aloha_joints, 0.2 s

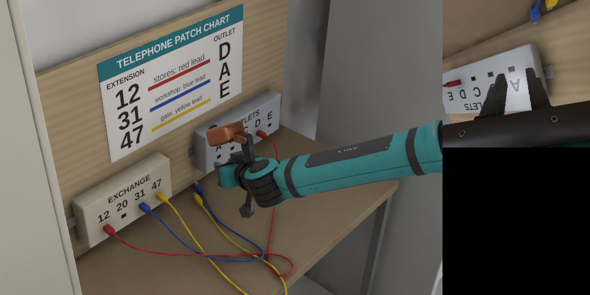R joints -32 1 119 -89 36 111, 737 264 102, 90 -14 -41, 16 99 3, 28. Camera -180 904 955, 67 -46 -58, -57 -82 0
[-0.556, 0.025, 2.073, -1.561, 0.635, 1.929, 0.25]

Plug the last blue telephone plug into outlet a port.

[-0.645, 0.085, 1.958, -1.227, 0.809, 1.735, 0.25]
